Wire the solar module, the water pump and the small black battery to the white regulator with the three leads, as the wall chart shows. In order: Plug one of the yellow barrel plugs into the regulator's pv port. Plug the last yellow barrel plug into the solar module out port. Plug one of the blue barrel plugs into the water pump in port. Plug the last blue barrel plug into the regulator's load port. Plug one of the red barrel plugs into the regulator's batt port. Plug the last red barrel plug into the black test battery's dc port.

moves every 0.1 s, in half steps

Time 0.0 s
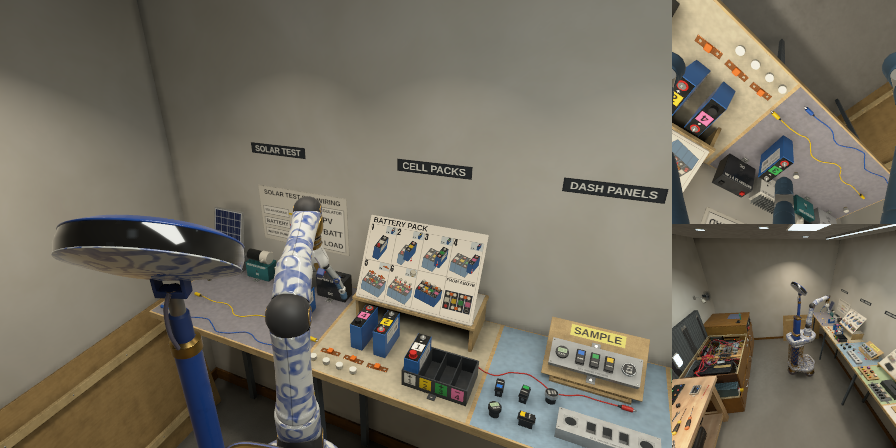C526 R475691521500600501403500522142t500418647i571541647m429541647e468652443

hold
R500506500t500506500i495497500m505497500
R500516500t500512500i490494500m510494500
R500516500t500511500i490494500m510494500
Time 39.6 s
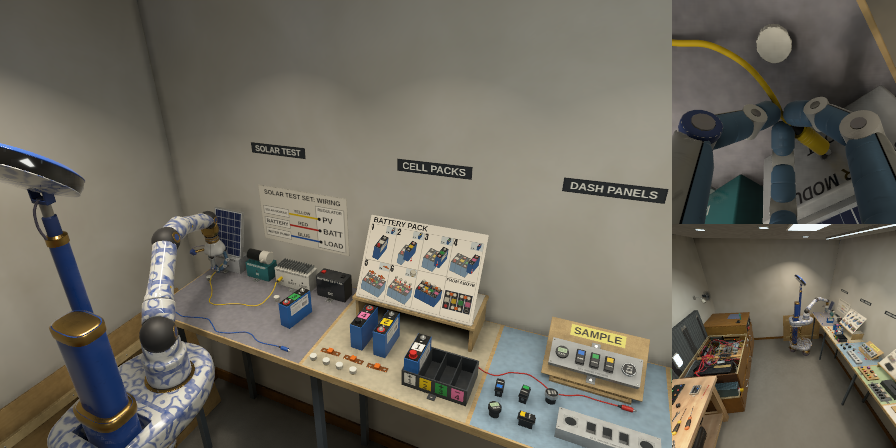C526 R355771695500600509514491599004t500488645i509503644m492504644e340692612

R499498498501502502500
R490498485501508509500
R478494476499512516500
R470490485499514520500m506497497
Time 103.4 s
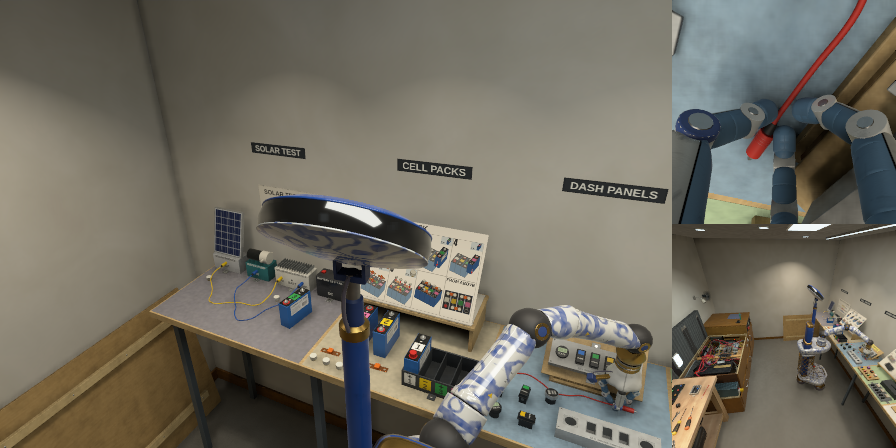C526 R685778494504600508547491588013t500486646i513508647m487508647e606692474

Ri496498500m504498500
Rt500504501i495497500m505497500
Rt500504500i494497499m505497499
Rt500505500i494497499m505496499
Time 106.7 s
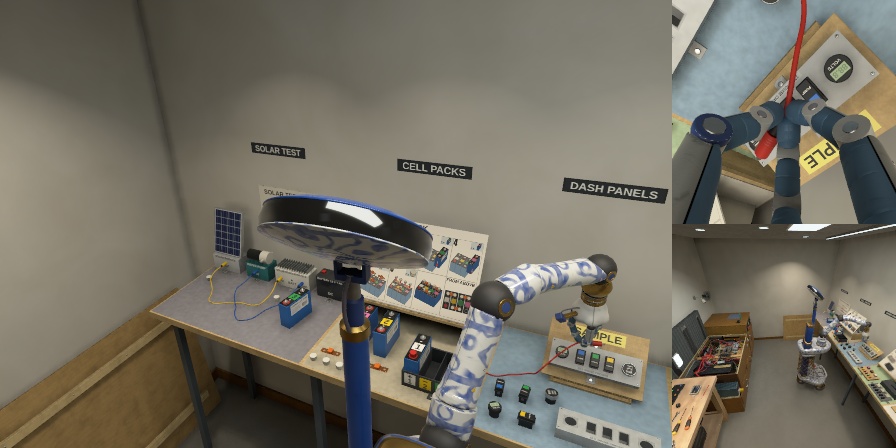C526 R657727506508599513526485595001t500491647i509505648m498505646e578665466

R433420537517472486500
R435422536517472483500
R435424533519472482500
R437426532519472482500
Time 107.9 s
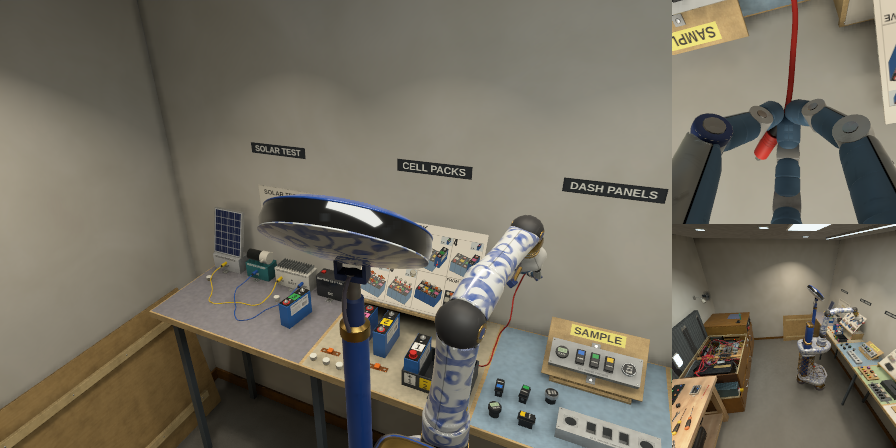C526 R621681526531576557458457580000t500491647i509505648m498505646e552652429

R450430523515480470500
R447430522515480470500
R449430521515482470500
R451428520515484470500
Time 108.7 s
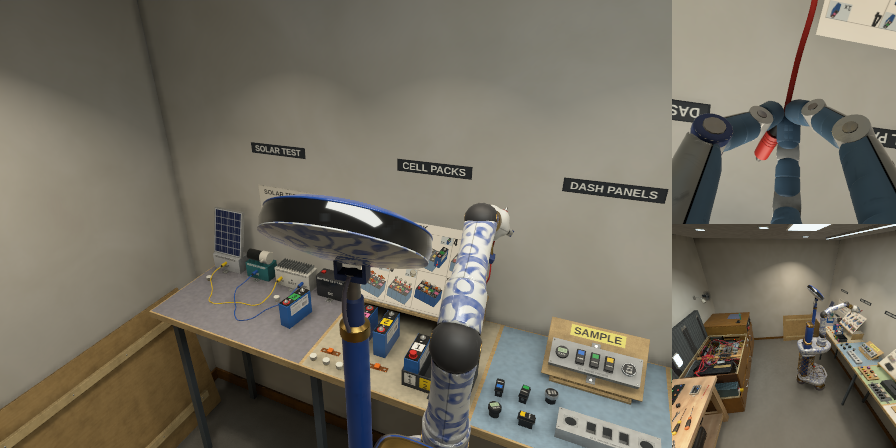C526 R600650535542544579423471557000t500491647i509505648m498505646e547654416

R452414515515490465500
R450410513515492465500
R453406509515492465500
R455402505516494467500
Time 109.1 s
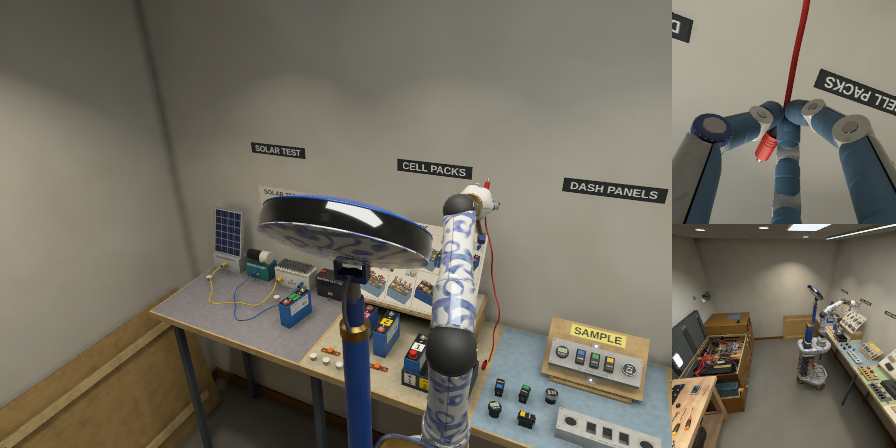C526 R590631538546525585415486550000t500491647i509505648m498505646e545654415

R460400502516496467500
R460398499515496470500
R463398497517498476500
R468400493519500482500
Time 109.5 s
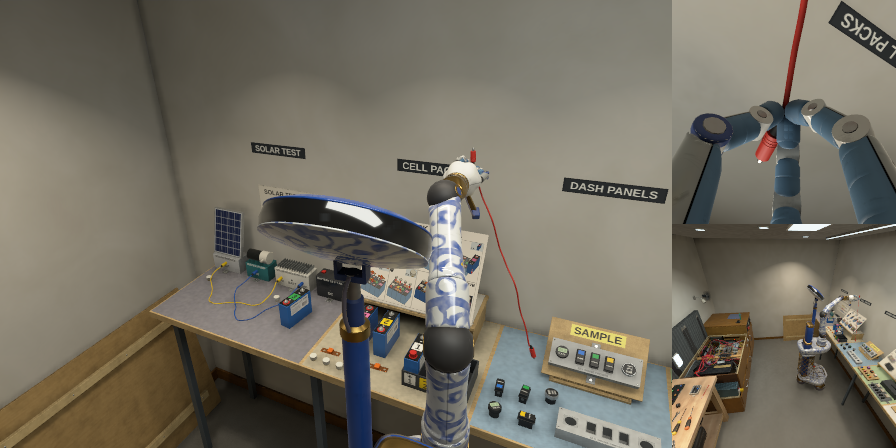C526 R582609538547506588412499547000t500491647i509505648m498505646e544653418

R473410492518500487500
R477422492514500492500
R483438493511500495500
R489454495509500496500
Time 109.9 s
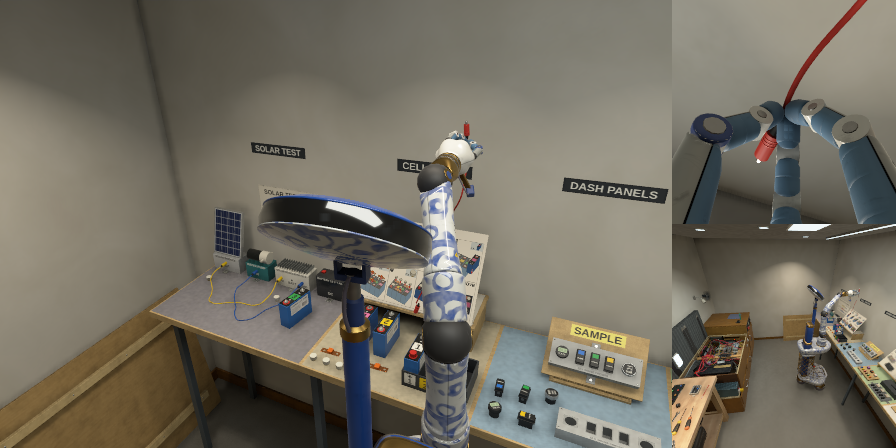C526 R577593536547494588412500547000t500491647i509505648m498505646e544653423

R493474497
R499490498
hold
hold
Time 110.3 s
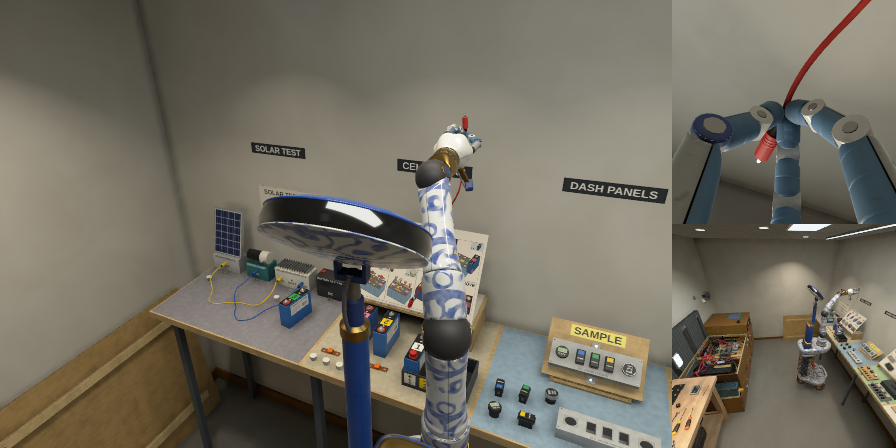C526 R576589536547492588412500547000t500491647i509505648m498505646e544653424

hold
hold
hold
hold
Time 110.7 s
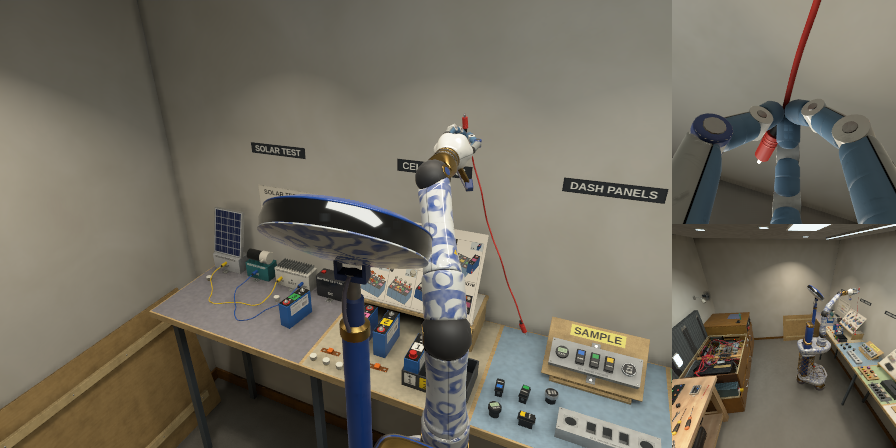C526 R576589536547491588412500547000t500491647i509505648m498505646e544653424

hold
hold
hold
hold
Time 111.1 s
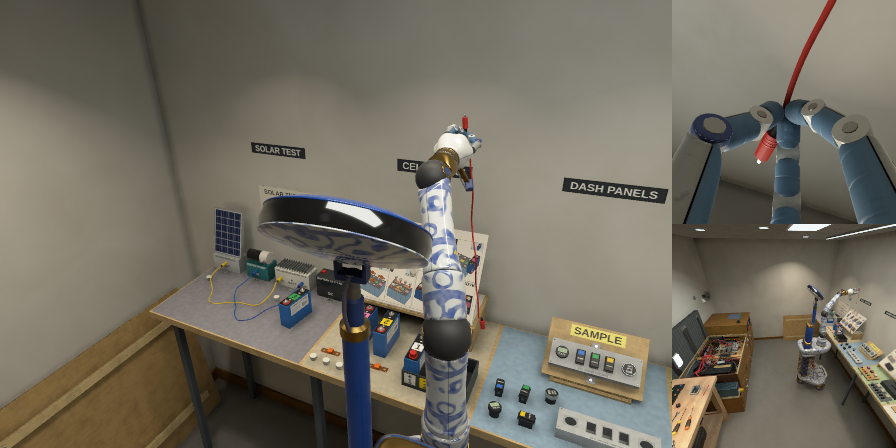C526 R576589536547491588412500547000t500491647i509505648m498505646e544653424

hold
hold
hold
hold
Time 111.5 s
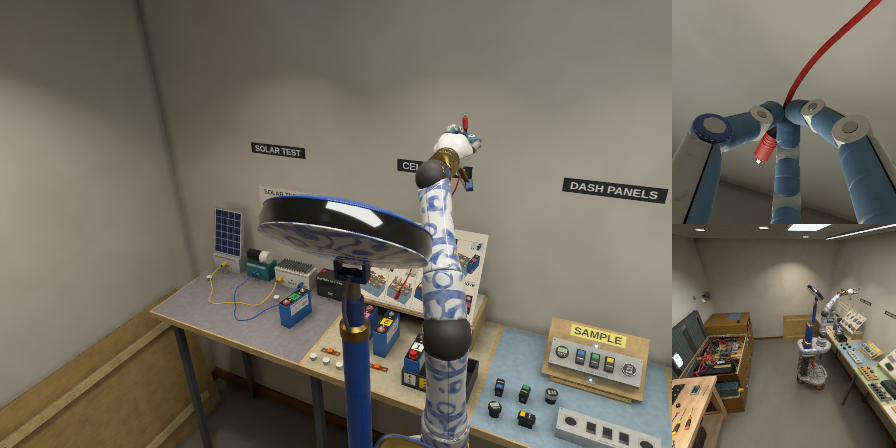C526 R576589536547491588412500547000t500491647i509505648m498505646e544653424

B500501500
B500504500
B500508500
B500512500
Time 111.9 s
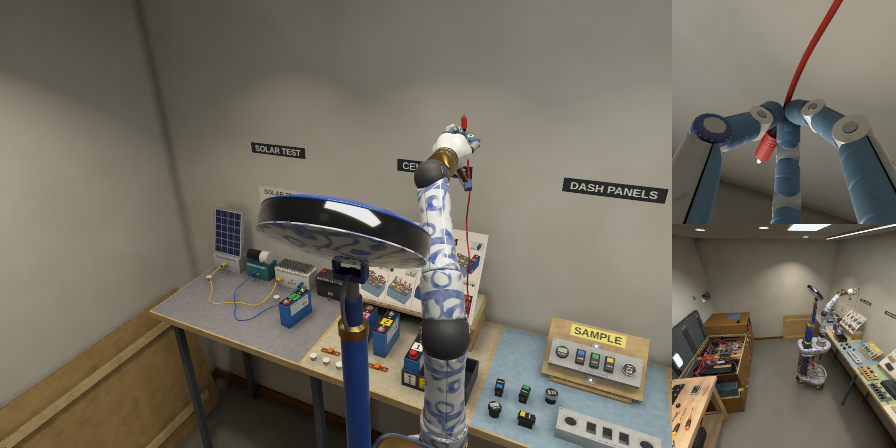C526 R575589536547491588412500547000t500491647i509505648m498505646e543653425

B500517500
B500522500
R498500501 B500526500
B500530500
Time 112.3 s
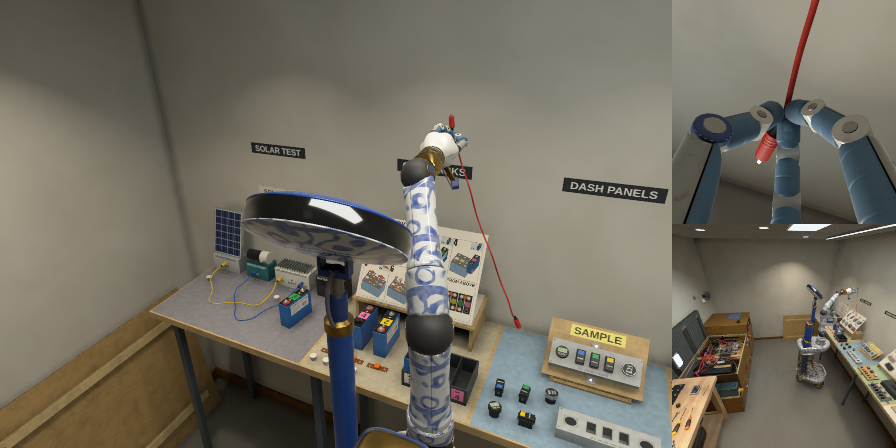C526 R567589540547491588412500547000t500491647i509505648m498505646e535653429

B499533500
B499537500
B500541500
B500544500
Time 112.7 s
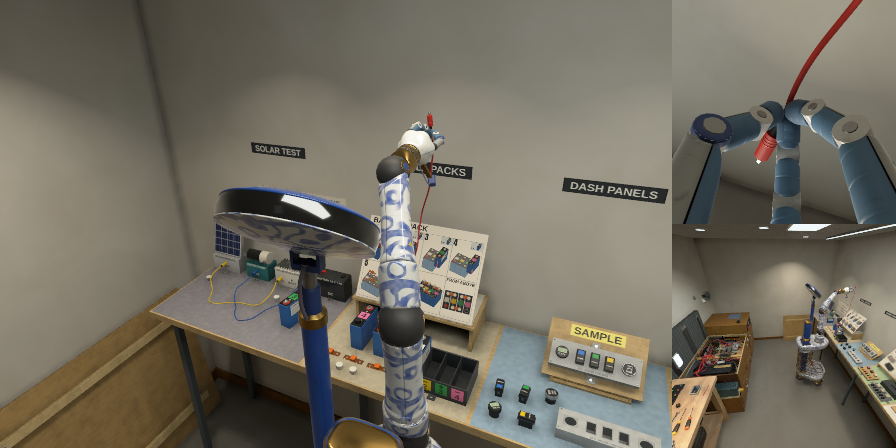C526 R554589547547491588412500547000t500491647i509505648m498505646e522653436

B500546500
B499548500
B500551500
B500552500
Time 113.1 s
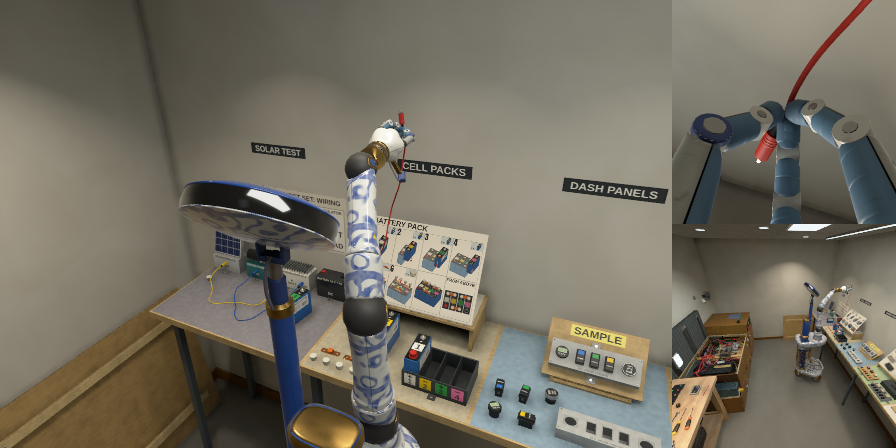C526 R536589557547491588412500547000t500491647i509505648m498505646e504653445

B500553500
B499554500
B499555500
B500555500
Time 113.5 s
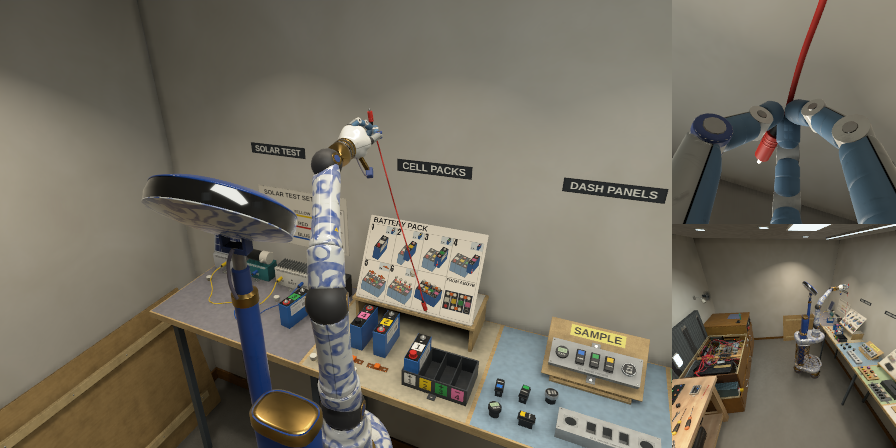C526 R516589567547491588412500547000t500491647i509505648m498505646e485653455

B500555500
B500554500
B499553500
B499551500
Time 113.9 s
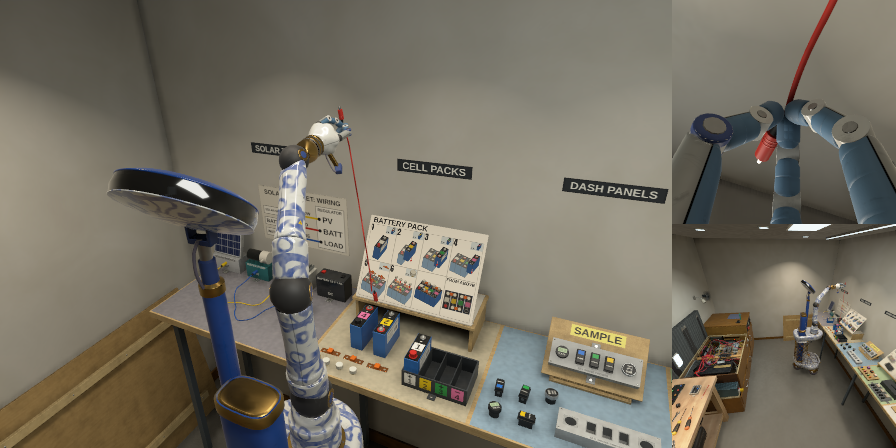C526 R496589578547491588412500547000t500491647i509505648m498505646e465653466

B500549500
B500547500
B500545500
B499542500
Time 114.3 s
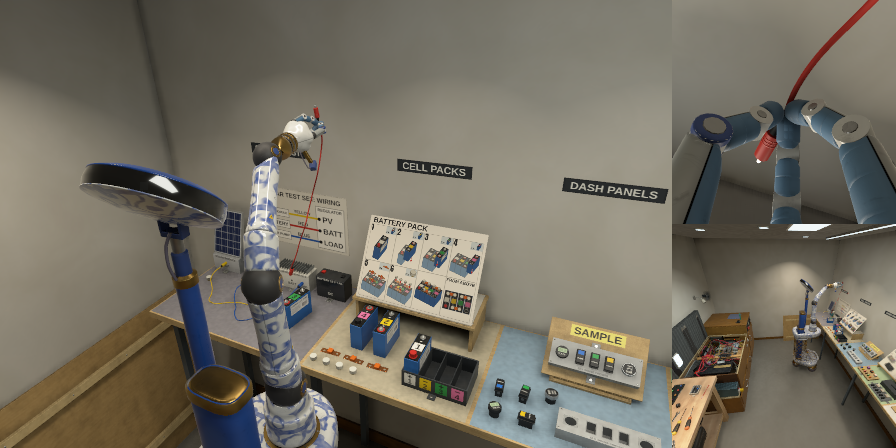C526 R479589587547492588412500547000t500491647i509505648m498505646e447653475

B500539500
B500535500
B500531500
B499527500
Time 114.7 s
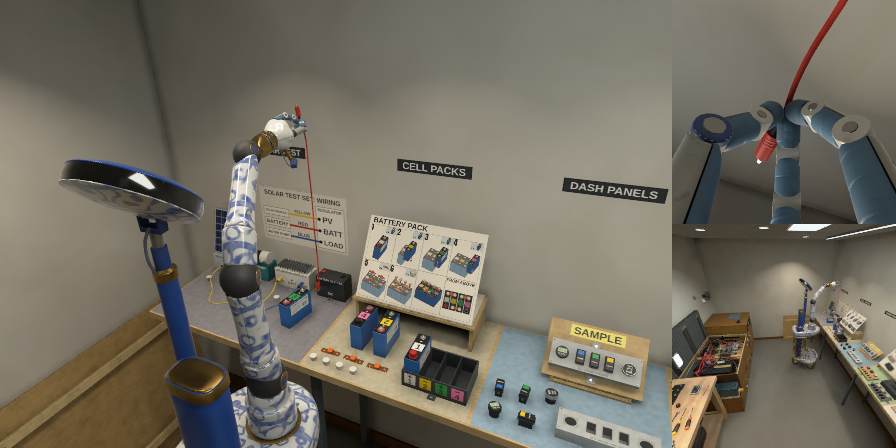C526 R467589594547492588412500547000t500491647i509505648m498505646e434653483

B500523500
B500519500
B500515500
B500510499
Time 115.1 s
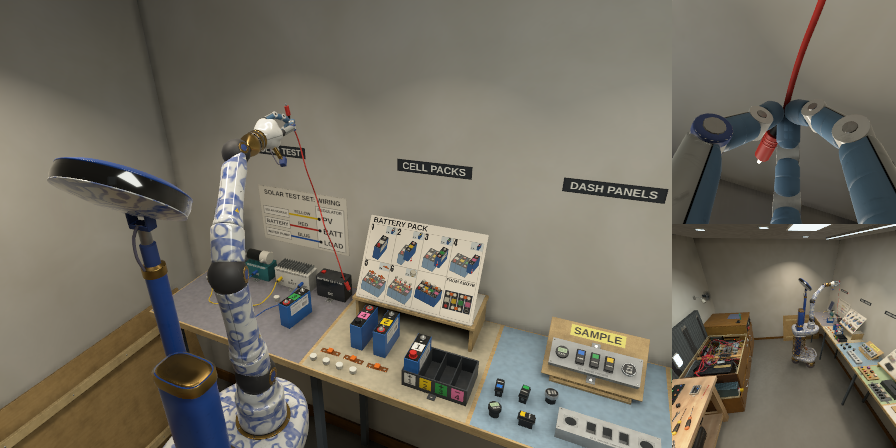C526 R458589598547492588412500547000t500491647i509505648m498505646e427653486

B500506500
hold
hold
hold
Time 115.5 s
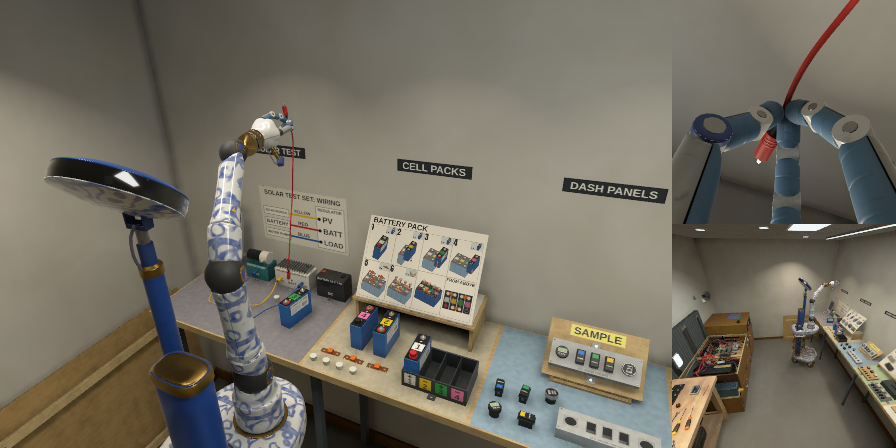C526 R457589599547491588412500547000t500491647i509505648m498505646e425653487

hold
hold
hold
hold
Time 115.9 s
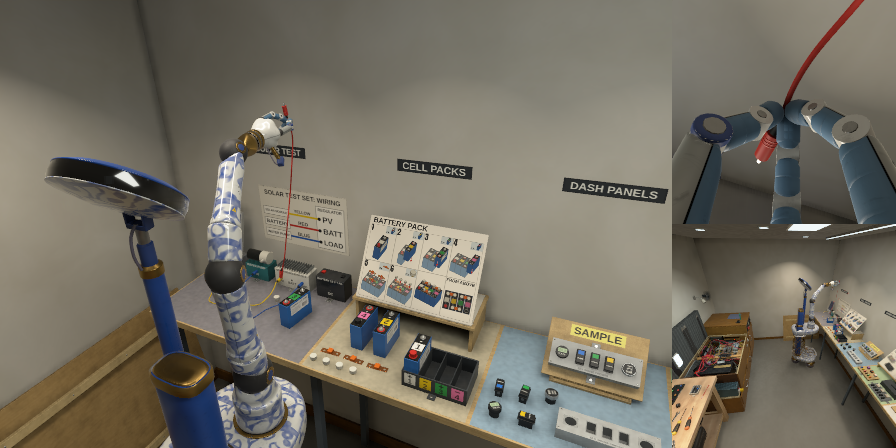C526 R457589599547491588412500547000t500491647i509505648m498505646e425653487

hold
hold
hold
hold
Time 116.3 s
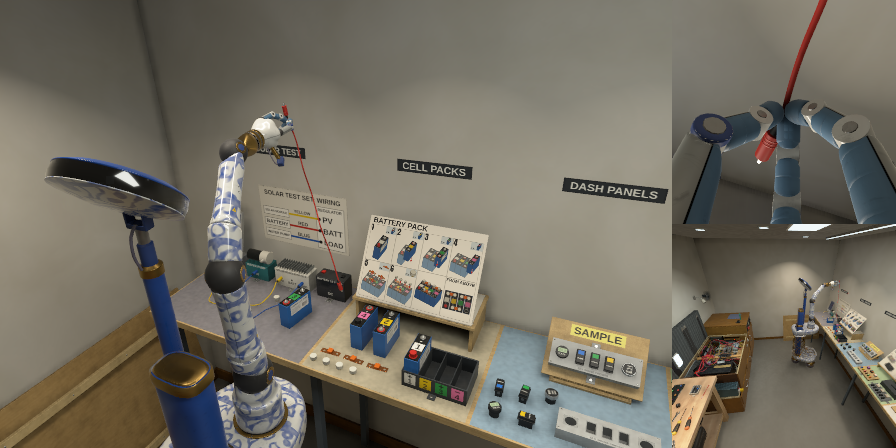C526 R457589599547491588412500547000t500491647i509505648m498505646e425653487

hold
hold
hold
hold
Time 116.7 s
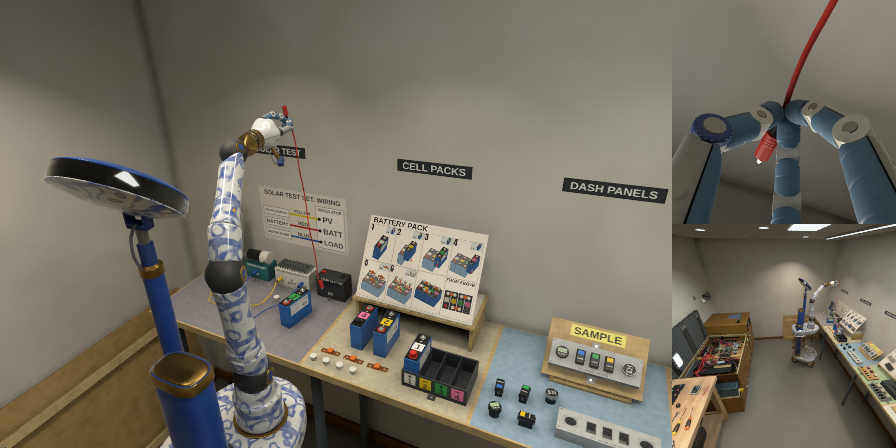C526 R457589599547491588412500547000t500491647i509505648m498505646e425653487

hold
hold
hold
hold
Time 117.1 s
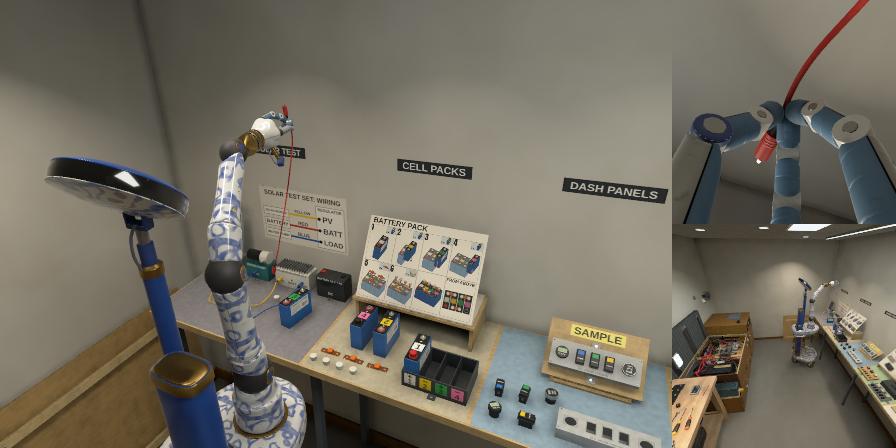C526 R457589599547491588412500547000t500491647i509505648m498505646e425653487

hold
hold
hold
hold
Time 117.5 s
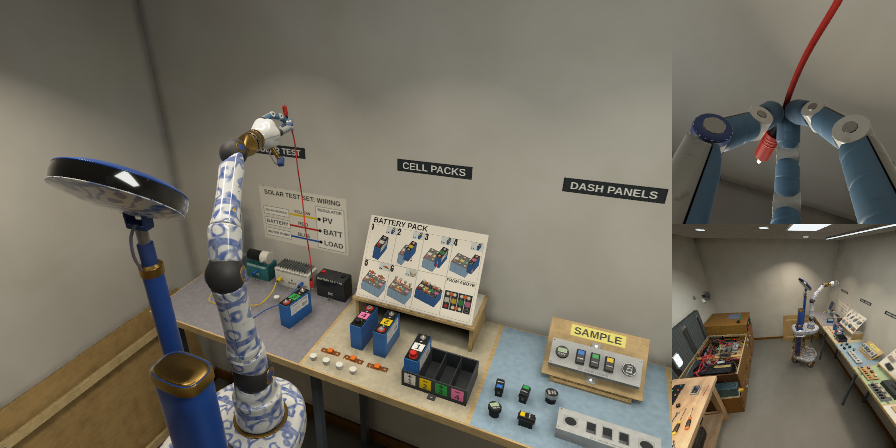C526 R457589599547491588412500547000t500491647i509505648m498505646e425653487

hold
hold
hold
hold
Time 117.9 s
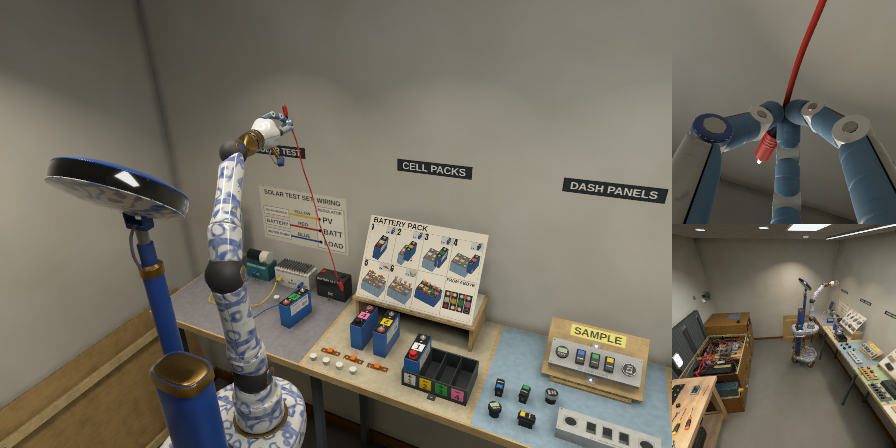C526 R457589599547491588412500547000t500491647i509505648m498505646e425653487

hold
hold
hold
hold
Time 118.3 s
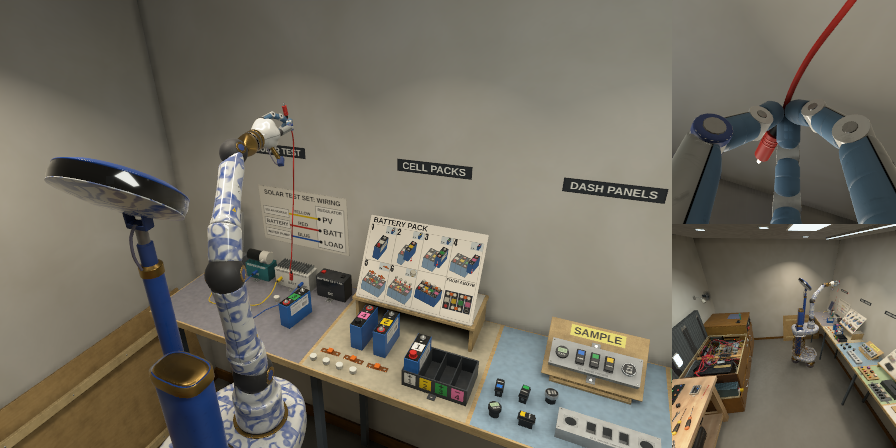C526 R457589599547491588412500547000t500491647i509505648m498505646e425653487

hold
hold
hold
hold
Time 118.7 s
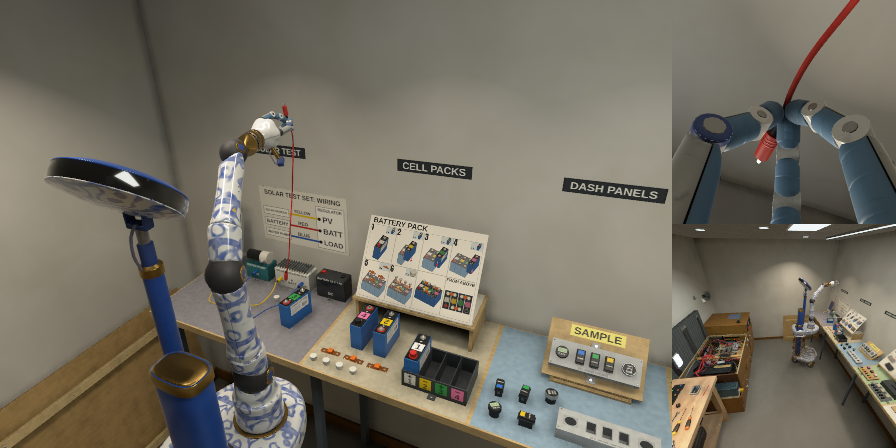C526 R457589599547491588412500547000t500491647i509505648m498505646e425653487

hold
hold
hold
hold
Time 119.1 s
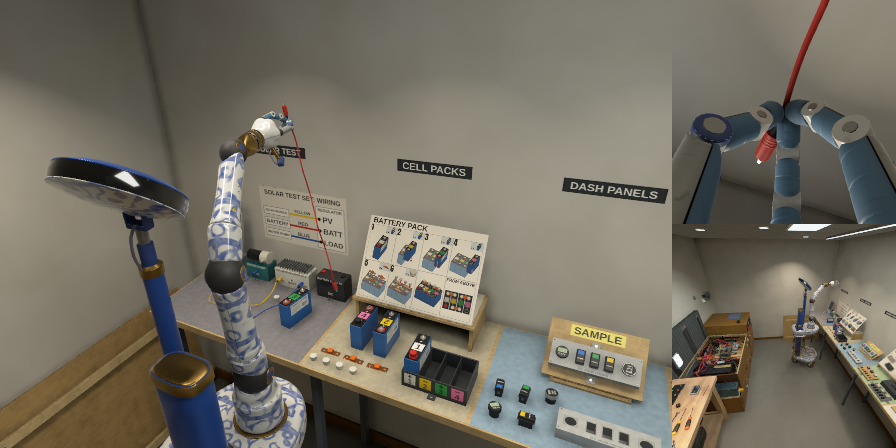C526 R457589599547491588412500547000t500491647i509505648m498505646e425653487

hold
hold
hold
hold
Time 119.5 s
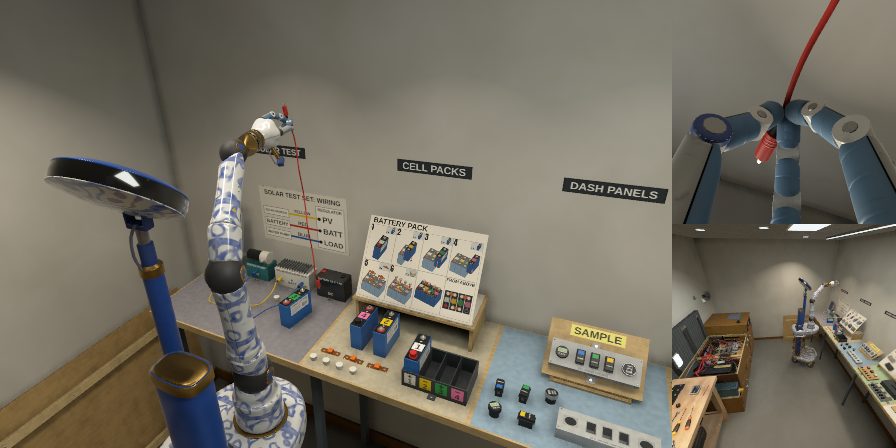C526 R457589599547491588412500547000t500491647i509505648m498505646e425653487

hold
hold
hold
hold
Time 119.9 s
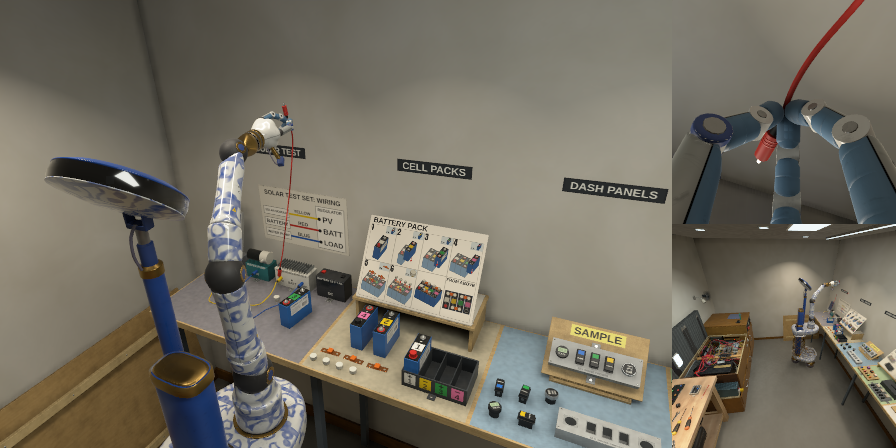C526 R457589599547491588412500547000t500491647i509505648m498505646e425653487

hold
hold
hold
hold
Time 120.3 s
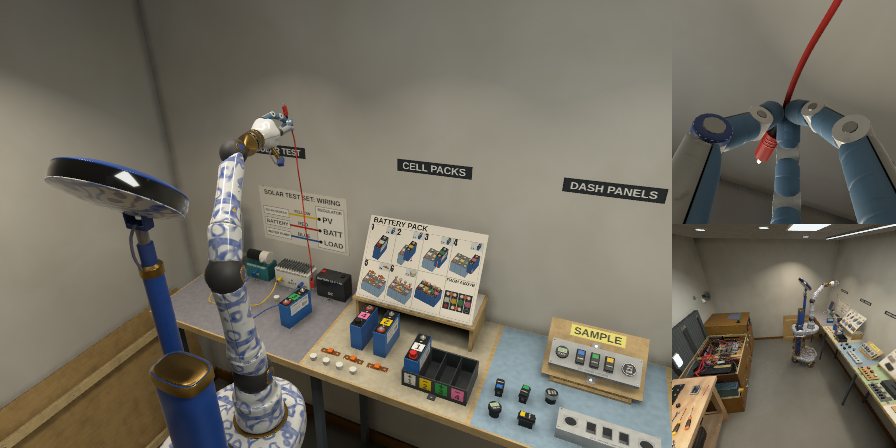C526 R457589599547491588412500547000t500491647i509505648m498505646e425653487

hold
hold
hold
hold
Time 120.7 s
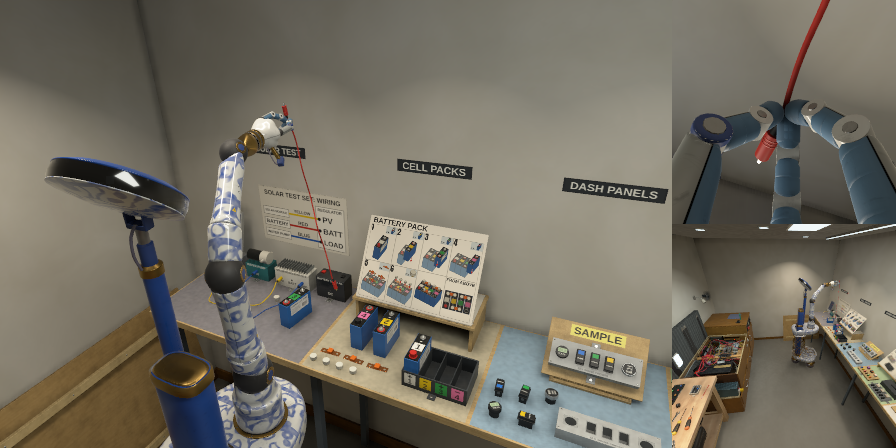C526 R457589599547491588412500547000t500491647i509505648m498505646e425653487

hold
hold
hold
hold
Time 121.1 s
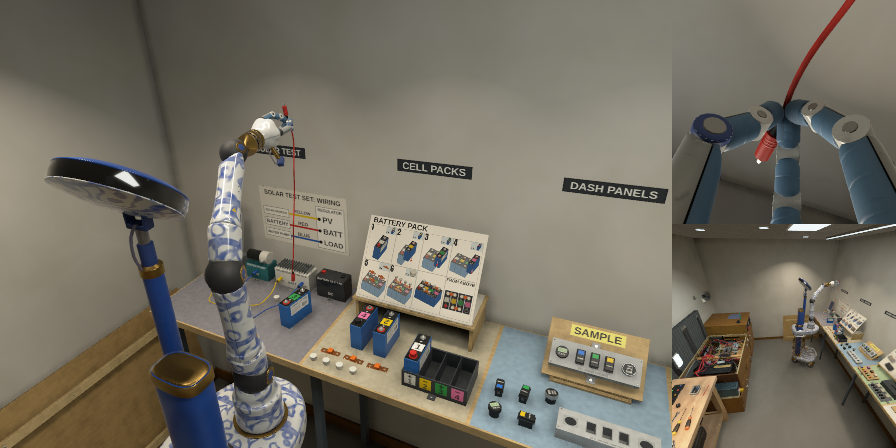C526 R457589599547491588412500547000t500491647i509505648m498505646e425653487

hold
hold
R514512495497500502500
R527526493493498505500
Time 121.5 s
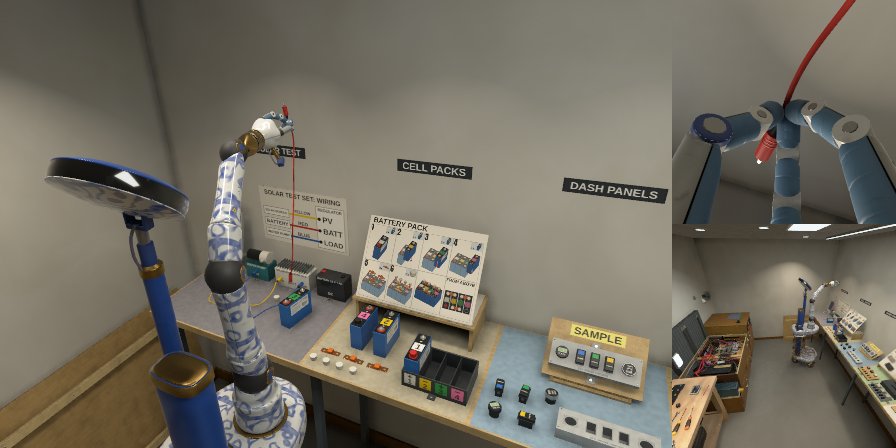C526 R458590599547492588412500547000t500491647i509505648m498505646e425653487

R539540490490498510500
R544552489486498512500
R545570491482496515500
R542584490477494519500
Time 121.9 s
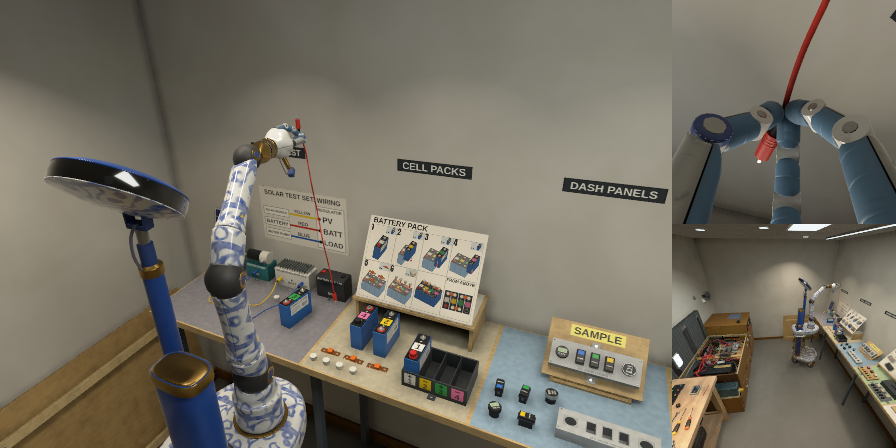C526 R466601597545504589411497545000t500491647i509505648m498505646e426653482

R535592490475494523500
R526596492473496524500
R514596492472496522500
R507598493470494524500
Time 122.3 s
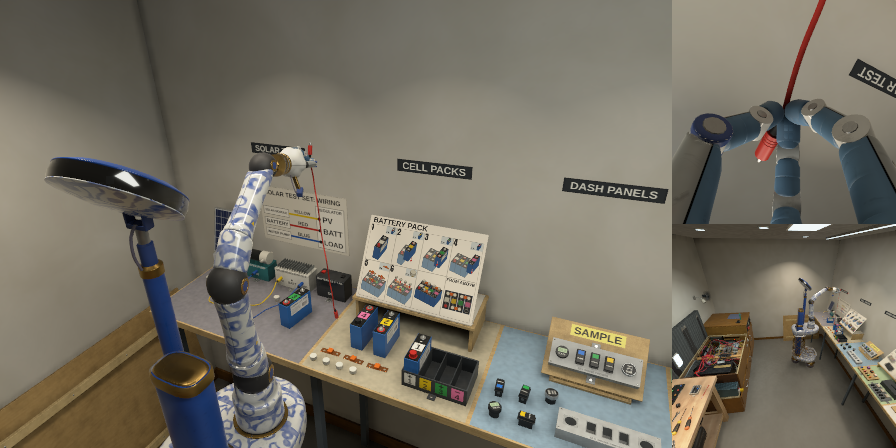C526 R472622595539527588410491543000t500491647i509505648m498505646e428654478

R499596488470494526500
R493594483468494527500
R483590480468494525500
R477586482468494525500
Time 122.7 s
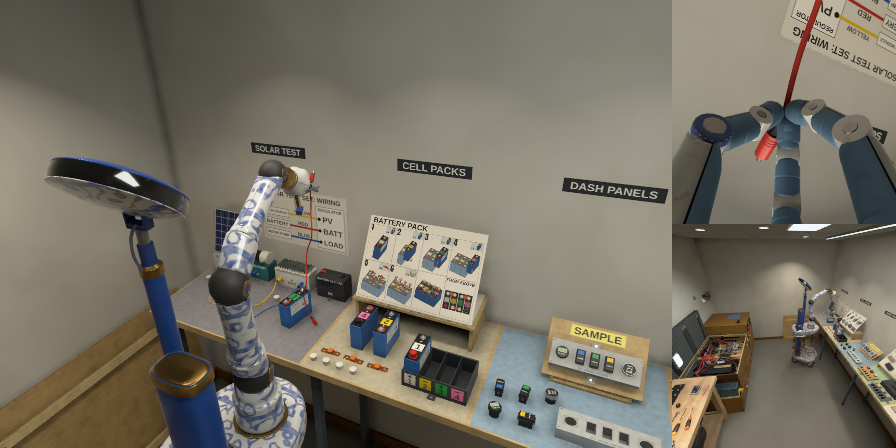C526 R470642592528552581411484542000t500491647i509505648m498505646e430654477

R470584482470494526500
R461580483470492526500
R455578485470492526500
R452576487467494526500
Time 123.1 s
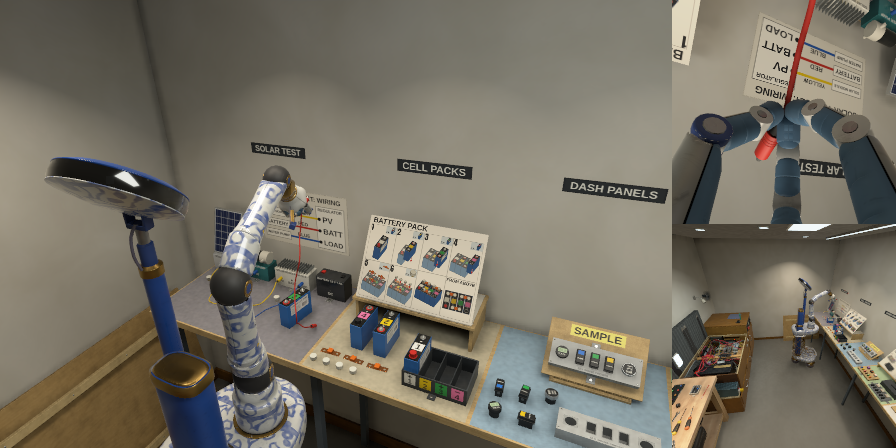C526 R462660588513571569412476541000t500491647i509505648m498505646e431654477

R448574492467494526500
R443572496470494526500
R438574499470492526500
R436574503470492526500
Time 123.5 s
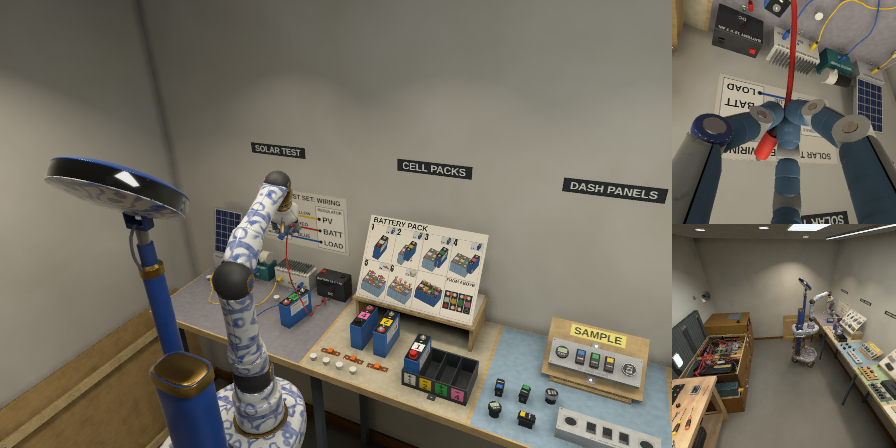C526 R450676586496586551415470544000t500491647i509505648m498505646e431653482

R435574512471494525500
R434574517471494525500
R434574524472494522500
R437572532473494521500
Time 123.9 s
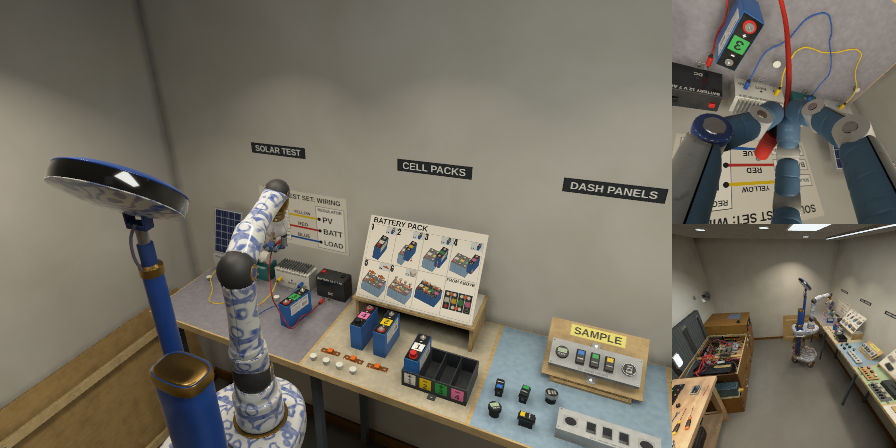C526 R436692589479592532419465547000t500491647i509505648m498505646e432652492

R439572538478494521500
R442574543479496519500
R450574550484496516500
R456574556488498511500
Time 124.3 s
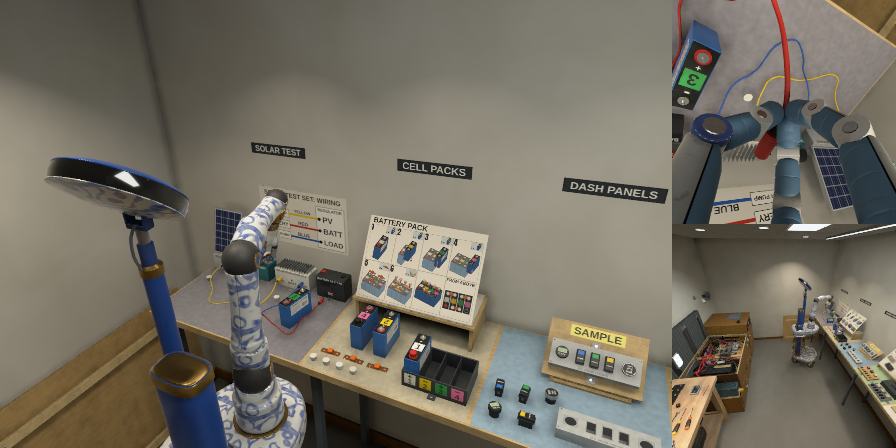C526 R423707598466593517422462550000t500491647i509505648m498505646e431653507

R461572559
R469572564
R480572568
R490572573
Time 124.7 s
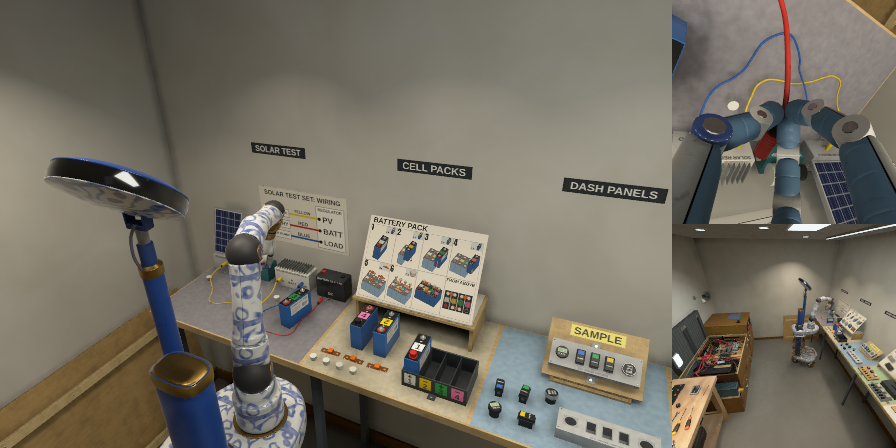C526 R416723611464592514423462551000t500491647i509505648m498505646e430657522

R501570575
R511570575
R523568574503500500500
R532564573e505548577
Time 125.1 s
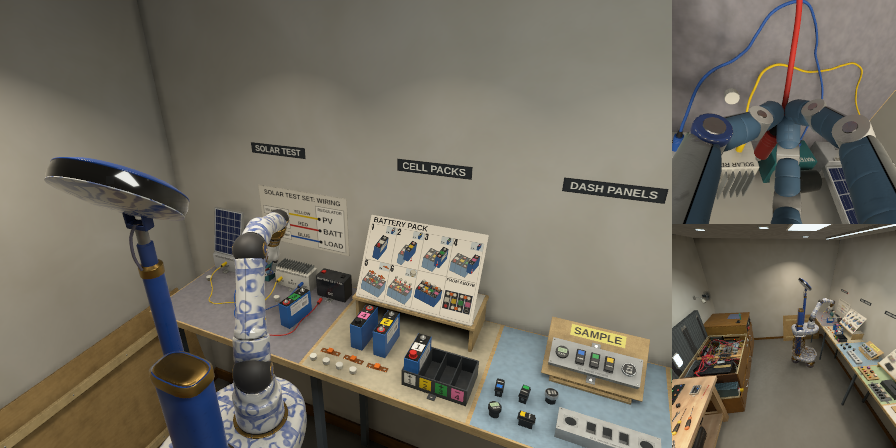C526 R418738626464592513422462550000t500491647i509505648m498505646e431665539

R536558568
R534550559
R532538546
R526526533
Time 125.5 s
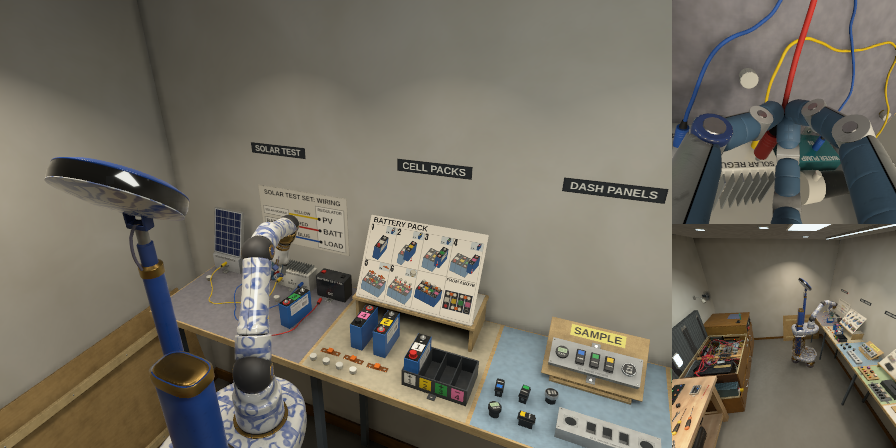C526 R424748639463592514423462550000t500491647i509505648m498505646e433675552

R515514518
R509506509
hold
hold
